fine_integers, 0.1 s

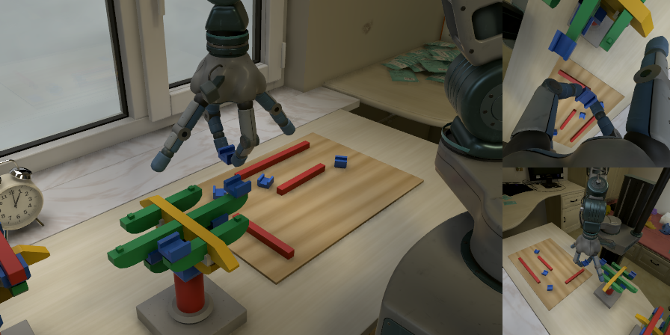R 472 139 212, -1 0 -100, 99 -17 -1, 25, tips 0 -22 157, 120 0 142, 0 21 158, -116 0 145. Base. Camera -33 565 568, 63 -59 -51, -68 -73 1
47202,13905,21191,-23987,-20231,61,2461,0,-2237,15714,11995,0,14186,0,2124,15794,-11577,0,14496,0,0,0

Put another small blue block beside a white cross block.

46541,19165,22981,-23359,-20955,65,1004,0,-1939,15593,12057,0,14157,0,1612,15590,-11569,0,14504,0,1,-2
